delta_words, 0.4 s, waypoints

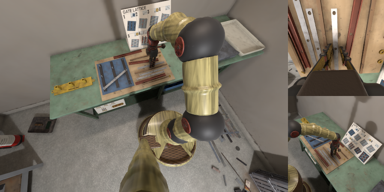R 65 681 563, 1 100 1, -30 -1 95, 27. Base. Camera 714, 0 93 36, 100 0 0

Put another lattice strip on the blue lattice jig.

R down 2 close 17
